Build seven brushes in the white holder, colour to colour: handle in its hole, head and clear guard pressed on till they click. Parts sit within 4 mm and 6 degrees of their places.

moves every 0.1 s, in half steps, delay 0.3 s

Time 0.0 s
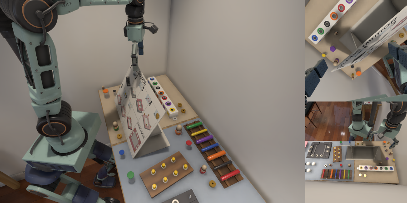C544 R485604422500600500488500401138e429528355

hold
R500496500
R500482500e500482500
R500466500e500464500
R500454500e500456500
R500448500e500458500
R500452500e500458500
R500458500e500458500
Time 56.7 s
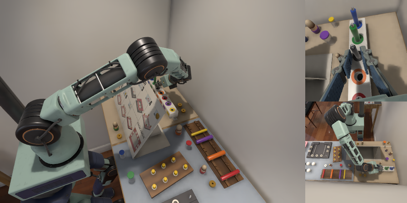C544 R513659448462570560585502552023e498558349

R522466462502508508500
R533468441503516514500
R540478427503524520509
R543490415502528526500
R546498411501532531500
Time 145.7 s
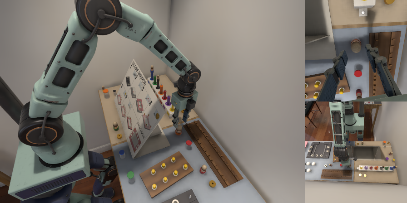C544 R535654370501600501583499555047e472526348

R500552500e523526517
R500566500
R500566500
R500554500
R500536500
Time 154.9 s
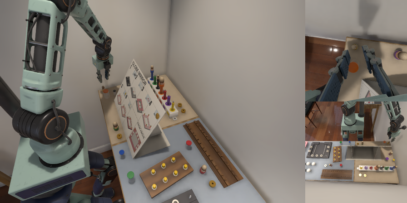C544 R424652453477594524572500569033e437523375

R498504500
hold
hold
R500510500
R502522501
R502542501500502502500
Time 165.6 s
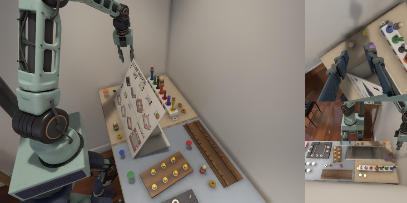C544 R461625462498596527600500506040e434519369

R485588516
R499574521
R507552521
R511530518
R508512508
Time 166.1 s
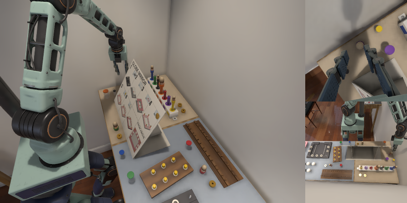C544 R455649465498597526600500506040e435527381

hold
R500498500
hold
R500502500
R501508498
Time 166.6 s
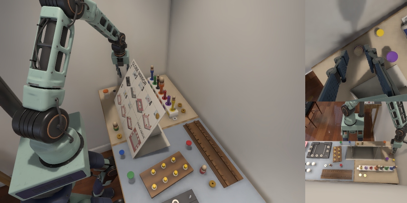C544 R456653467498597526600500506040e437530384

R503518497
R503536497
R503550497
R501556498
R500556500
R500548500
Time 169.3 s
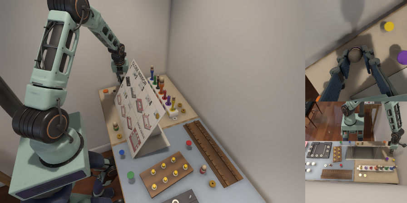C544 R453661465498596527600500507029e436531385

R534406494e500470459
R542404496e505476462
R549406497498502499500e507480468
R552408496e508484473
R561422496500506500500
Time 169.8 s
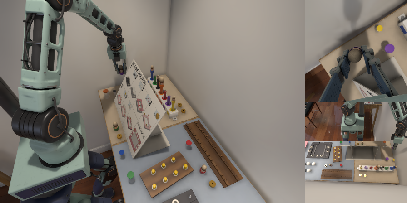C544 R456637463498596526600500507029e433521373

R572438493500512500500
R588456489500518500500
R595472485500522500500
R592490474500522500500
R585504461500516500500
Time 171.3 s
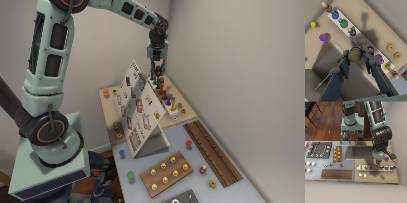C544 R513628429504597525599500484029e452519360

R526534463
R514522480
R504512493
hold
hold
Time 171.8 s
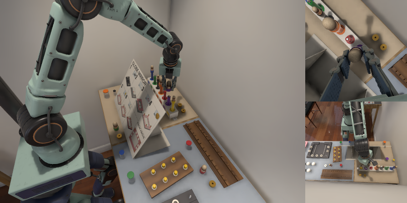C544 R524638414504597525599500484029e460522357

R500498500
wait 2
R500506500
R502514501
R502524501
R502530501
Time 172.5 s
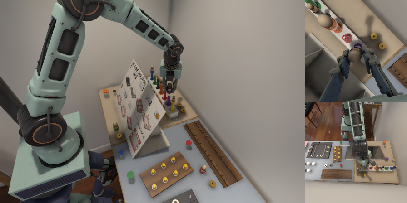C544 R524640414504597525599500484029e460522357

R500530500
R500526500
R502522500
R500522498
R498520499
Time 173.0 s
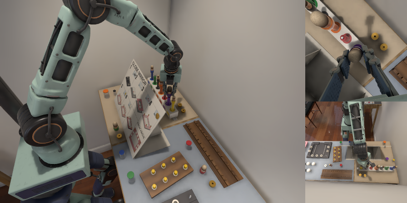C544 R525647414504597525599500484029e463525359

R500516500
R500518500
hold
hold
R500510500
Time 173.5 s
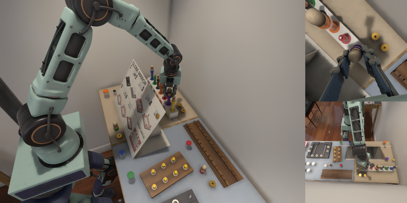C544 R525648414504597526599500484029e464526359

R500502500498500500512
R500500500
hold
hold
R500498500
R500490500
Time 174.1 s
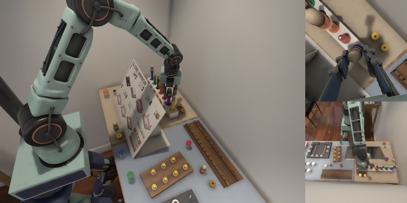C544 R525648414504597525599500484041e464526359

R500476500
R500456500
R500440500
R500426498
R501424496
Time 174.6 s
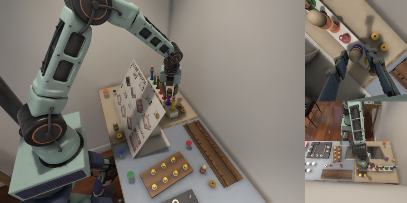C544 R525645414504597525599500484041e462524358

R504436485500504500500
R510456467498508500497
R517484442497514503500
R523506425495520503500e498496490
R528522411493522504500
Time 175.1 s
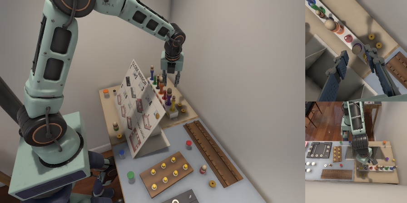C544 R526626411505597525598499482041e455518352

R527528409492524502500
R530530404492526502500
R530530402493526504500
R530530402493524504500
R528530405493524504500
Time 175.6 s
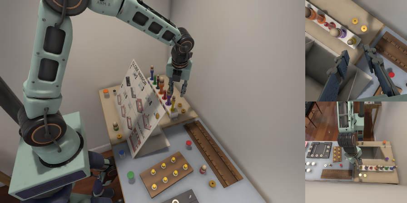C544 R534630386507598517592500460038e457517349

R528530405495524503500
R528530405495524503500
R528530403493526504500
R528530405493526504500
R529528407495524503500e540524495
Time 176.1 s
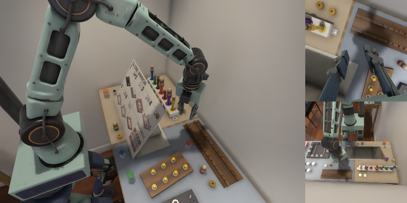C544 R542638362507599511581501442038e465520345

R528528405495524505500e541528492
R529530407495524505500
R527532409495524505500
R522536423495522503500
R517538442495520503500
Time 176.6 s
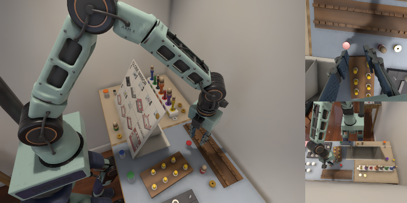C544 R550646336504600505565501424038e476528342

R510532467497514503500
R504524483499510502500
R501512494
hold
hold
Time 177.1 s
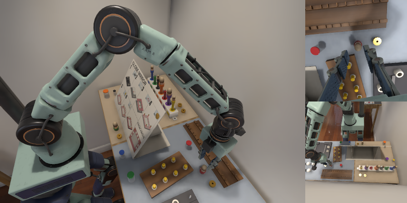C544 R555655320500600501550501414038e485536339

hold
R500512500
R498526500498500499500
R498544500
R500558502
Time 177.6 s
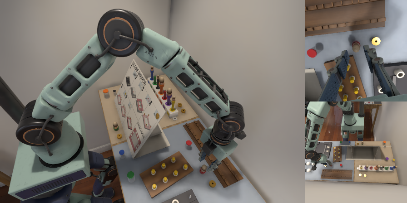C544 R555656320500600501549500413038e486536339

R502558500
R500548500
R498530500
R500516500
hold
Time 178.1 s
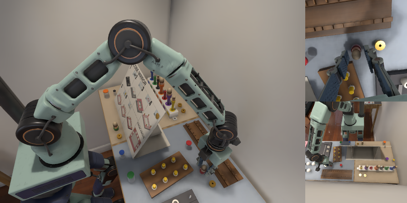C544 R555669320500600500549500413038e491543339

hold
R500500500500500500475
hold
hold
hold
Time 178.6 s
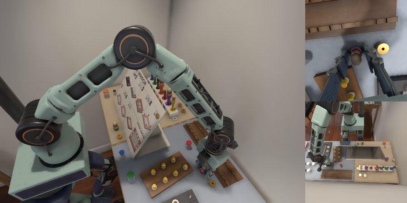C544 R555673320501600500549499413038e492544339

hold
hold
hold
hold
R499490504500498500500
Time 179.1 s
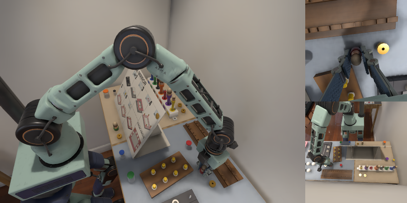C544 R555673320500600500549499413024e492544339

R496478509
R492462525500496500500
R488452542500492500500
R482442560500488502500e461464534
R479438573500486502500
R476436580500484502500
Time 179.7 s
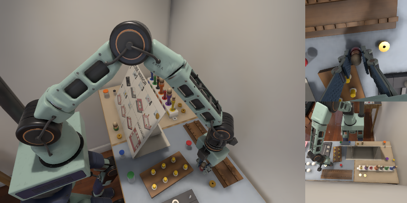C544 R553665325501600500552499415024e487538342

R474438580500484502500
R476440580500484500500
R476440580500486500500
R476438580500486502500
R476438580500484502500
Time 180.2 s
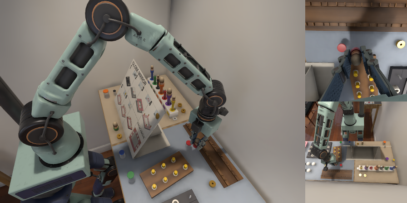C544 R547650344500600500563500422024e473528350

R476440580500484502500
R475444582500484502500
R476454586500484502500
R472462589500484500500
R471474593502486500500e478498528
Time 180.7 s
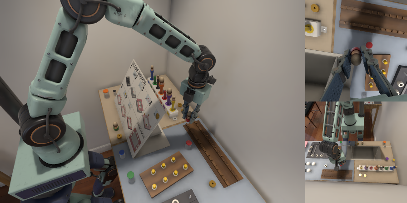C544 R540632366500600500574500433024e462521353

R472482595502486500500
R470488598500484500500
R471488600500484500500
R470488598500484502500
R471490600502484501500
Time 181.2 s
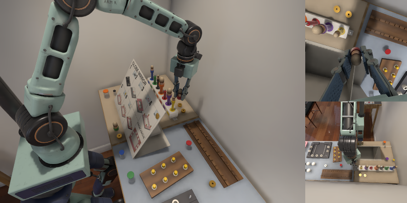C544 R531624392500600500583500444024e456521360

R472494595502486500500
R472502587500484500500
R479526567500484500500
R488550544502486500500
R495566522502486500500
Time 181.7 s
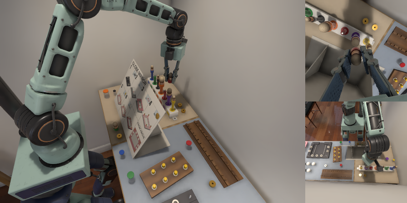C544 R522622421500600499591500459024e455526370

R498572507502488500500
R500558500502492500500e508518515
R500536500500494500500
R498516500
hold
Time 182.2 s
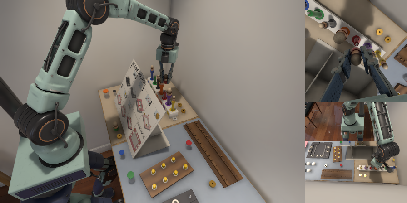C544 R520637427500600500595500469024e458532376

hold
hold
R502506500
R502514500
R502522500
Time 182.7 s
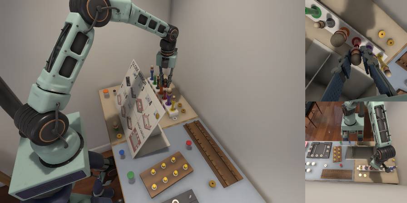C544 R520640427500600500596500471024e458533377

R502528500
R502530500
R502526500
R500520500
R500520498
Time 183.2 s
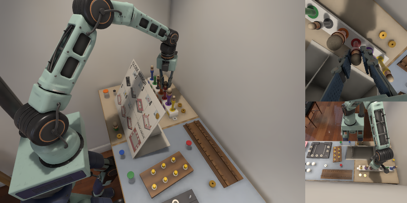C544 R521647427500600500596500471024e460536378

R500522498
R500518500
R500518500
hold
hold
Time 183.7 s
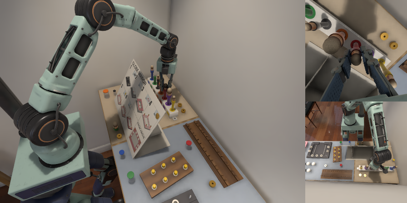C544 R521649427500600500596500471024e461537379

R500508498
R500500498500500500513
hold
R500498500
hold
hold
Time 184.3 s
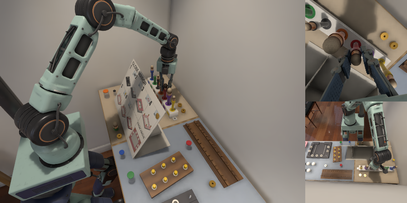C544 R521649427500600500596500471034e460536378

R500488500
R500476500
R500454500
R500436500
R495424503
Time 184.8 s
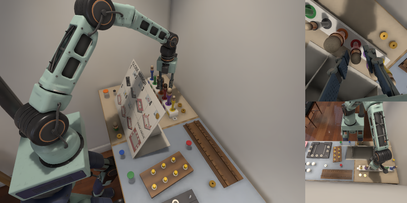C544 R520645427500600500596500471037e460535378

R487420507
R472418513
R458420520500500500494
R445424528
R436424532
